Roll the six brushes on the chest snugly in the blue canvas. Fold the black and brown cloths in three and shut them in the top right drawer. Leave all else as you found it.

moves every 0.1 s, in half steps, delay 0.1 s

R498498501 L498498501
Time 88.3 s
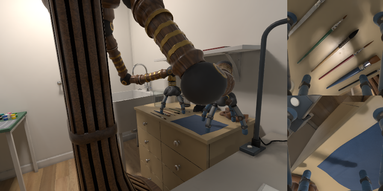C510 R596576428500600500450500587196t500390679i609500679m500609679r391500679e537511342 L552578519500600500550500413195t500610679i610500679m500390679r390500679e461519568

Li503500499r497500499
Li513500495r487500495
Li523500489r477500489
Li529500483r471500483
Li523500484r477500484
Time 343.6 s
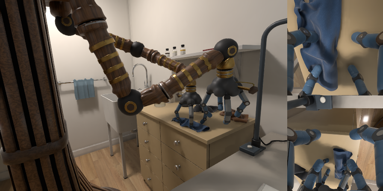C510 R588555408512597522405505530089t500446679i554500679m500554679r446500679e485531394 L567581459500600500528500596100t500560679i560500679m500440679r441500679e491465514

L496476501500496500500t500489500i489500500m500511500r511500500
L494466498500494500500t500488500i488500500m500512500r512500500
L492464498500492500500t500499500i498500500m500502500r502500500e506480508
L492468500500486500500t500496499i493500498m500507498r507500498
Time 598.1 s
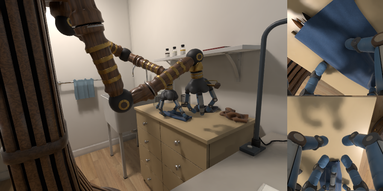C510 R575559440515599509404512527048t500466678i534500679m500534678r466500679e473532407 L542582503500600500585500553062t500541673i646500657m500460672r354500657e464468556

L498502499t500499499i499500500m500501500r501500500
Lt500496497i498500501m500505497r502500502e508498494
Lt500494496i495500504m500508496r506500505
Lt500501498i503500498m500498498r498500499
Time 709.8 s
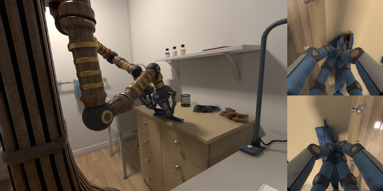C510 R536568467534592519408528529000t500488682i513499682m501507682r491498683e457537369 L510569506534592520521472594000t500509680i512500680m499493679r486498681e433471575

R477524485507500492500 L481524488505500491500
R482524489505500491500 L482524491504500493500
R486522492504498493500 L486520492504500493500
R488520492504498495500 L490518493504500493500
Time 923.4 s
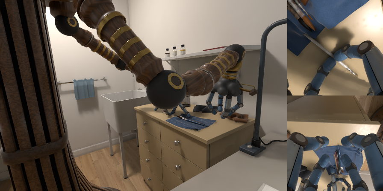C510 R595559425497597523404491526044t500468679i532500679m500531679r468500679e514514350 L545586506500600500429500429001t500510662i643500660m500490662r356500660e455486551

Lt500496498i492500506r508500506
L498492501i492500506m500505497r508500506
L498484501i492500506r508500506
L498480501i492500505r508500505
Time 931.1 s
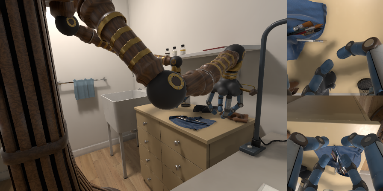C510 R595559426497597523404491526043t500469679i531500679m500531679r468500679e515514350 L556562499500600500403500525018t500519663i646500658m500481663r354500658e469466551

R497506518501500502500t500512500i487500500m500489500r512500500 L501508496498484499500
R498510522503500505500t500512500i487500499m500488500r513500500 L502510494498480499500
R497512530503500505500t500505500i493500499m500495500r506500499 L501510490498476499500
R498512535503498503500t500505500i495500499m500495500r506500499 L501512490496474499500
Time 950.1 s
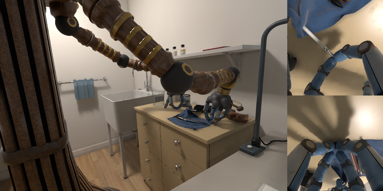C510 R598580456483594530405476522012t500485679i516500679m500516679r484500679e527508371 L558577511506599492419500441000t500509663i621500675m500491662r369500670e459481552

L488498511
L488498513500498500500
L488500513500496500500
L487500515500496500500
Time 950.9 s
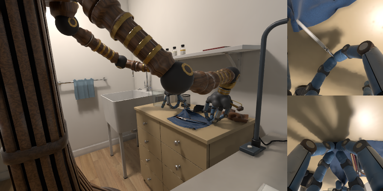C510 R598580456483594530405476522012t500485679i516500679m500516679r484500679e527508371 L554577517507599493422501437000t500509663i621499675m500491662r369500670e453481556

Rt500495503 L487500515500496500500
L487500517500496500500
L487500515500496500500
L490498514
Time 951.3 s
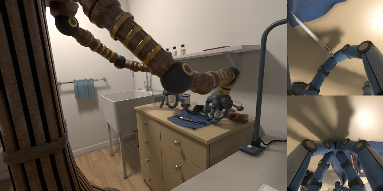C510 R598580456483594530405476522011t500485679i516500679m500516679r484500679e527508371 L552577520507600493424500435000t500510663i621499675m500492662r369500670e450482558

L490498512500498500500
L491498510
Rt500494503 L494500507500498500500
hold
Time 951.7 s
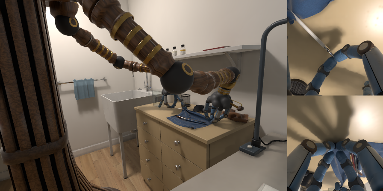C510 R598580456483594530405476522011t500485679i516500679m500516679r484500679e527508371 L550577523507600493425500434000t500510663i621500675m500492662r369500670e448482559

hold
L498498499
hold
hold
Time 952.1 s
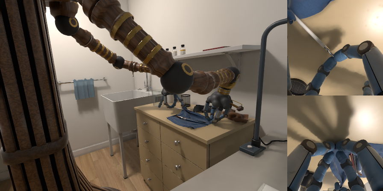C510 R598580456483594530405476522011t500485679i516500679m500516679r484500679e527508371 L550577523507600493425500433000t500510663i621499675m500492662r369500670e448482559

hold
hold
Rt500494502
hold
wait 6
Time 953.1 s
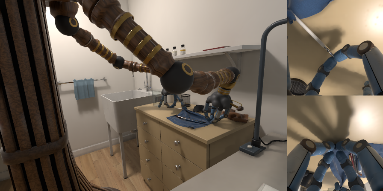C510 R598580456483594530405476522012t500484678i516500679m500516679r484500679e527508371 L550577523507600493425500433000t500510663i621499675m500492662r369500670e448482559

hold
hold
Rt500495503
hold
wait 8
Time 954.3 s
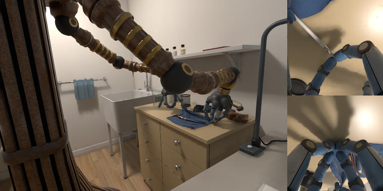C510 R598580456483594530405476522012t500485679i516500679m500516679r484500679e527508371 L550577523507600493425500433000t500510663i621499675m500492662r369500670e448482559

hold
hold
hold
hold
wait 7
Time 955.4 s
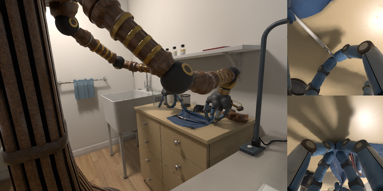C510 R598580456483594530405476522012t500485679i516500679m500516679r484500679e527508371 L550577523507600493425500433000t500510663i621499675m500492662r369500670e448482559

hold
hold
hold
hold
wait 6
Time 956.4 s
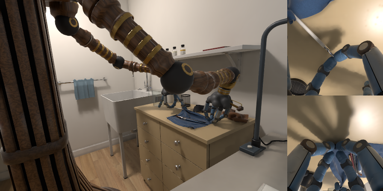C510 R598580456483594530405476522012t500485679i516500679m500516679r484500679e527508371 L550577523507600493425500433000t500510663i621499675m500492662r369500670e448482559

R495504503491500495500
R494504505482500491500
R494504507477500487500
R494506507475500486500
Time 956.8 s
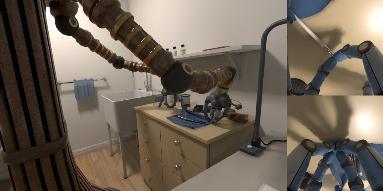C510 R598581457489598519404485524011t500485679i516500679m500516679r484500679e528508373 L550577523507600493425500433000t500510663i621499675m500492662r369500670e448482559

R494506505475500486500t500494503
R494506505479500487500i500499500e515486519
L495498503500498500500
R498504499496500499500 L493496504
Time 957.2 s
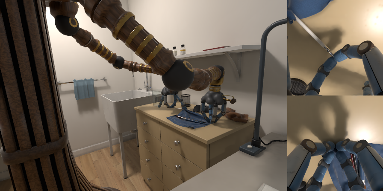C510 R597581457498600505403496526012t500485679i516500679m500516679r484500679e529506375 L550577523507600493425500433000t500510663i621500675m500492662r369500670e448482559

L490494507500496500500
L486494511500494500500e496496507
L484494512500494500500
L484492512502494501500
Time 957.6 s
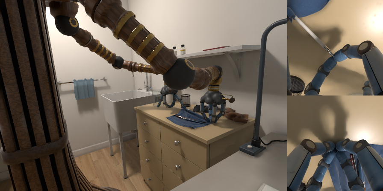C510 R597581457497600504403496526012t500485679i515500679m500516679r484500679e530506376 L548577525507600493428500431000t500510663i621500675m500492662r369500670e446482562

L482494511501492502500
Ri501500501 L481494513501492502500
L481494513501494502500
L482492511501494502500
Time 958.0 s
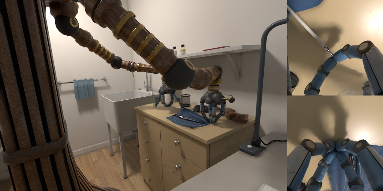C510 R597581457497600504403496526012t500485679i515500679m500516679r484500679e530506376 L544575528506600495432500427000t500510663i621500675m500492662r369500670e442482564

L481492509501492502500
L481492509501492502500
L483494508501494502500
L484494506501494502500
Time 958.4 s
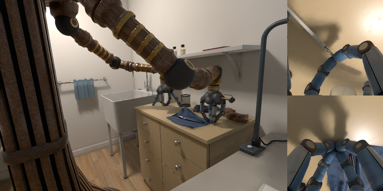C510 R597581457497600504403496526012t500484679i515500679m500516679r484500679e530506376 L540574530505600496436500423000t500510663i621500675m500492662r369500670e439482565

L486496504e498494506
Ri502500500 L491496504502496501500
hold
hold
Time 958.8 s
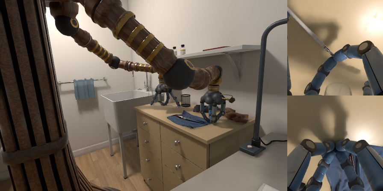C510 R597581457497600504403496526012t500485679i516500679m500516679r484500679e530506376 L538573531504600497439501421000t500510663i621499675m500492662r369500670e438481567

L498500499
Ri501500501
hold
L499498498
hold
L499498496
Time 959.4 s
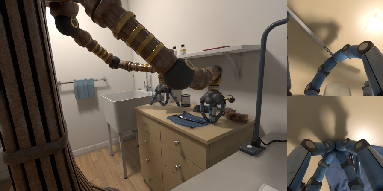C510 R597581457497600504403496526012t500484679i516500679m500516679r484500679e530506376 L538573531504600497438500421000t500510663i621499675m500492662r369500670e438481567

hold
Rt500495502
Ri500500501
hold
R499500498 L501498496
R499494498 L503494490
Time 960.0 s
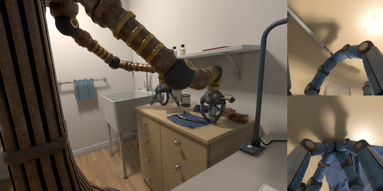C510 R597581457497600504403496526013t500484679i515500679m500516679r484500679e530506376 L538573531504600497438500421000t500510663i621499675m500492662r369500670e439481566

R499484496 L503488484
R500474494t500499501 L504484478
R500470492504500499500t500503499i500500499 L506484473
R501470490508500500500t500504498 L507488469500502500500
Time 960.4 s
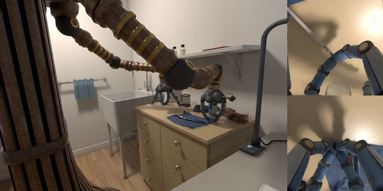C510 R598578457497600505403496526016t500480681i516500680m500516679r484500679e530506374 L540571527504600497438500421000t500510663i621499675m500492662r369500670e441481565

R502470486510500501500 L509494463
R503470484510500501500t500502499 L513498456500504500500e531498480
R504474478510502503500 L514498454500506500500e533496479
R505474476510502503500 L515498455500506500500e534498477
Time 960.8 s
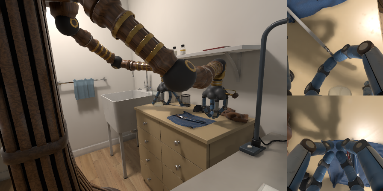C510 R598571454497599512404494526012t500484679i516500679m500516679r484500679e528507368 L542570518504600497436500423000t500510663i621499675m500492662r369500670e446481562

R503476474510500501500 L515500455500506500500e533502474
R504478472508500500500 L516498453499506498500e533502474
R503482474508500500500 L514498452499506498500e530500475
R504486480506500502500 L514498454500506500500
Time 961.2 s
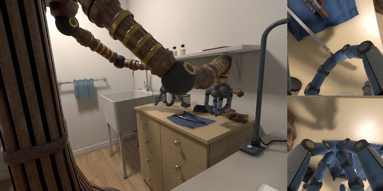C510 R600566448496598520404491526012t500484679i516500679m500516679r484500679e526508363 L547570507504600497433500426000t500510663i621499675m500492662r369500670e453481557

R501492488504500501500 L514498454500506500500
L515498456501506498500
R496498499 L512500460
L509500461498504499500
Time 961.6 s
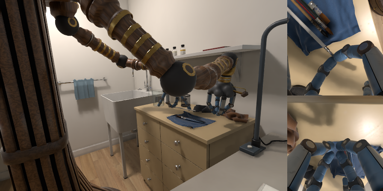C510 R601565446496598522404490526012t500484679i516500679m500516679r484500679e525508362 L550570497504600497430501429000t500510663i621499675m500492662r369500670e459481551

L509506463498504499500e529498473
L510516465
L508524473
L502526486
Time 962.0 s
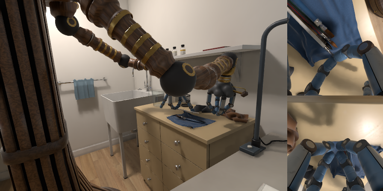C510 R601565446496598522404490526012t500484679i516500679m500516679r484500679e525508362 L553574490503600497429500430000t500510663i621499675m500492662r369500670e463482546

L499522496
L496518499
L496512501
hold
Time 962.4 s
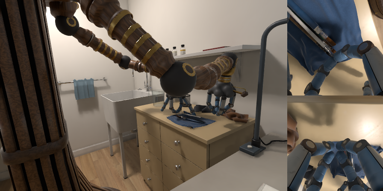C510 R600565446496598522404490526012t500484679i516500679m500516679r484500679e525508362 L553578489504600496429500430000t500510663i621499675m500492662r369500670e463484544

hold
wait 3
L497498503
hold
hold
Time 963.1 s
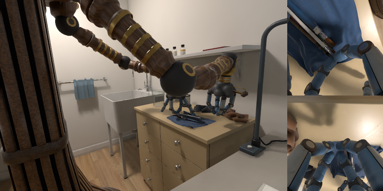C510 R601565446496598522404490526012t500484679i516500679m500516679r484500679e525508362 L553578489504600496429500430000t500510663i621499675m500492662r369500670e463484544

hold
L496500501
L498502501
L498502501
L498502499
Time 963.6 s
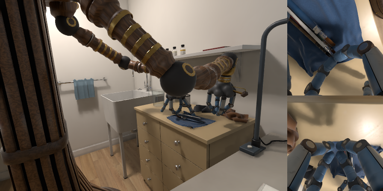C510 R601565446496598522404490526012t500484679i516500679m500516679r484500679e525508362 L553579489504600496429500430000t500510663i621499675m500492662r369500670e463485544

hold
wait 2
Lt500498499m500502499r499500500
Lt500499500m500501500
Lt500501500m500499500
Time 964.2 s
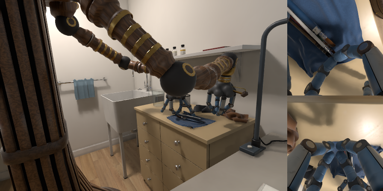C510 R601565446496598522404490526012t500484679i516500679m500516679r484500679e525508362 L553579489504600496429500430000t500510663i621500675m500491663r369500670e463485544

Lt500502500m500498500r500500501
Lt500504500i503500498m500496500r498500499
Lt500509500i513500492m500491500r492500494
Li516500490m500492500r490500492
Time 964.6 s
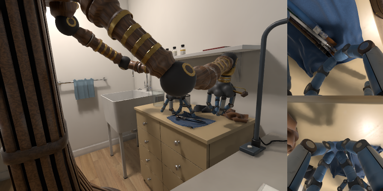C510 R601565446496598522404490526012t500484679i516500679m500516679r484500679e525508362 L553579489504600496429500430007t500514663i625500673m500488662r367500668e463485544

Li516500489r490500492
Lt500501500i512500490r491500493
Li509500493r495500496
Lr496500496
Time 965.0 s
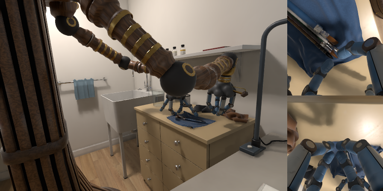C510 R601565446496598522404490526012t500484679i516500679m500516679r484500679e525508362 L553579489504600496429500430017t500519663i641500661m500482663r358500661e463485544

Li503500498r497500497
hold
hold
L496488501
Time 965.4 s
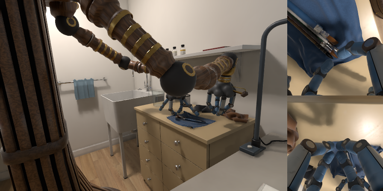C510 R601565446496598522404490526012t500484679i516500679m500516679r484500679e525508362 L553579489504600496429500430017t500519663i645500658m500482663r354500658e463485544

L495478503
L497470503500502500500
L496466505502506501500e508480509
L496466507502516501500e512474510
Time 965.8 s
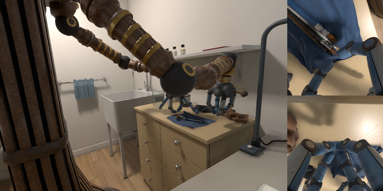C510 R600565446496598522404490526012t500484679i516500679m500516679r484500679e525508362 L553574490504600497428500431017t500519663i646500658m500482663r354500657e463482546

L495468511501526502500
L495470515501530502500
L496474520504530501500
L497476524504530501500
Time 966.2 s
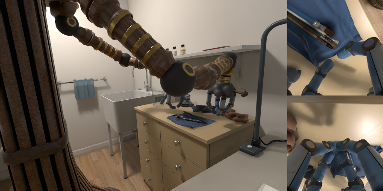C510 R601565446496598522404490526012t500484679i516500679m500516679r484500679e525508362 L552568492503600498416501446017t500519663i646500658m500482663r354500657e464477549

L496480528501530502500
L497484532501528502500e505476512
L497488532503524503500
L497492526502520501500
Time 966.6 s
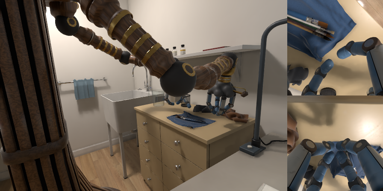C510 R600565446496598522404490526012t500484679i516500679m500516679r484500679e525508362 L552564499501600499406501466017t500519663i646500658m500482663r354500657e464472553

L497496518502514501500
L497498510
L497498503500502500500
hold
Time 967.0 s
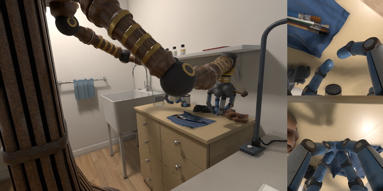C510 R601565446496598522404490526012t500484679i516500679m500516679r484500679e525508362 L552563502500600501403500474017t500519663i646500658m500482663r354500657e463471554

hold
Lm500499501
Lt500511507i495500503m500488508r505500504
Lt500539519i484500512m500464518r516500512
Lt500565519i473500517m500430519r528500518
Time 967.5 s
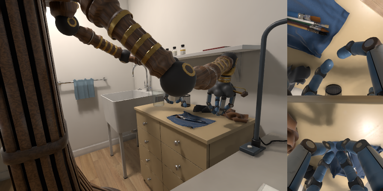C510 R601565446496598522404490526012t500484679i516500679m500516679r484500679e525508362 L552563502500600500403500475030t500525668i642500661m500476668r357500660e463471554

Lt500570508i471500516m500425508r530500517
Lt500552497i478500510
Lt500528494m500471494
Lt500511497r504500502
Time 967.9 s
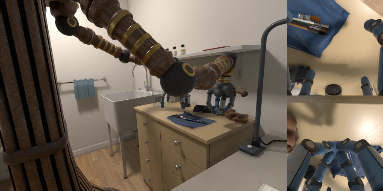C510 R601565446496598522404490526012t500484679i516500679m500516679r484500679e525508362 L552563502500600500403500474186t500604681i612500678m500398681r387500678e463471554

hold
Lt500499500i498500500m500499499r502500500
L496498499500504500500t500489500i493500501m500506500r507500500
L497498497500512500500t500487500i488500501m500512500r512500500
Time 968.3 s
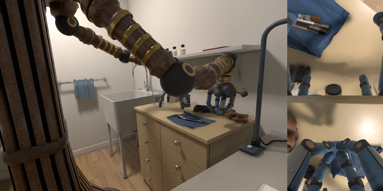C510 R601565446496598522404490526012t500484679i516500679m500516679r484500679e525508362 L552563502500600500403500475195t500608679i608499679m500391679r391500679e463471554

L497498495500516500500t500490500i488501500m500512500r511500500
L497498495500516500500t500494500i489501500m500511500r510500500
L495498494502516501500t500495500i490500500m500511500r510500500
L495498494502518501500t500496500i489500500m500512500r510500500
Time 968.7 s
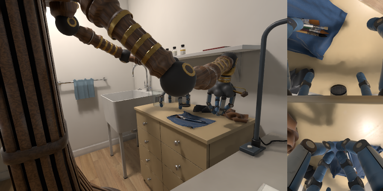C510 R601565446496598522404490526012t500484679i516500679m500516679r484500679e525508362 L552563501500600501401500488166t500594679i592500679m500408679r407500679e464470553

L497498495500518500500t500494500i489500500m500511500r510500500
L497498497500516500500t500493500i489500500m500512500r510500500e509492496
L497498497500516500500t500492500i489500500m500512500r511500500
L497498495500516500500t500492500i489500500m500512500r511500500
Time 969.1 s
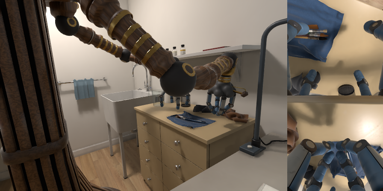C510 R600565446496598522404490526012t500484679i516500679m500516679r484500679e525509362 L551563500500600501400500500147t500587679i580500679m500420679r418500679e465469553

L495498494500516500500t500492500i489500500m500512500r511500500
L495498494500516500500t500491500i488500500m500512500r511500500
L495498494500518500500t500491500i488500500m500512500r511500500
L497498495500518500500t500491500i488500500m500512500r512500500
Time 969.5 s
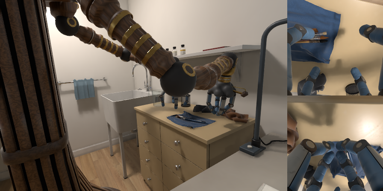C510 R601565446496598522404490526012t500484679i516500679m500516679r484500679e525509362 L551563499500600501401500512122t500576679i567500679m500435679r431500679e466468553

L497498495500516500500t500490500i488500500m500512500r512500500
L495498494502516501500t500488500i487500500m500512500r513500500
L495498494502516501500t500488500i487500500m500512500r513500500e510490493
L495498494500516500500t500488500i487500500m500512500r513500500
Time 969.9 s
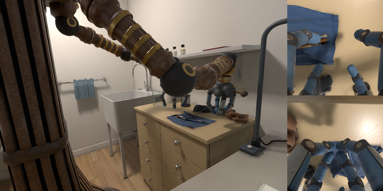C510 R601565446496598522404490526012t500484679i516500679m500516679r484500679e525508362 L551563497500600502403499525094t500563679i552500679m500449679r446500679e467467552

L497498495500518500500t500487500i487500500m500513500r513500500
L495498496500518500500t500487500i487500500m500513500r514500500
L495498496500516500500t500487499i487500499m500513499r514500499
L495498494500516500500t500487499i486500499m500513499r514500499
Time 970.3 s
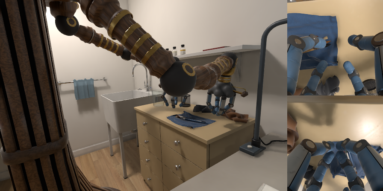C510 R601565446496598522404490526012t500484679i516500679m500516679r484500679e525508362 L551563496500600502408499539059t500545679i534500679m500466679r464500680e468466552

L497498495502516501500t500487500i487500500m500513500r514500500
L497498495502516501500t500489500i488500500m500512500r512500500
L495498494500518500500t500488500i489500500m500511500r513500500
L495498494500518500500t500488500i494500499m500506499r507500499
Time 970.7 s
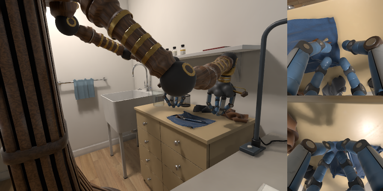C510 R601565446496598522404490526012t500484679i516500679m500516679r484500679e525508362 L550563495500600503414498551029t500529679i520500680m500480679r479500680e469465552

L495498494500516500500t500488500i496500499m500504499r506500499e510492495
L495500494500516500500t500499499i496500498m500504498r504500498
L495498494500516500500t500498498i492500497m500508497r509500497
L495498494502516501500t500496500i499500500m500500501r501500500
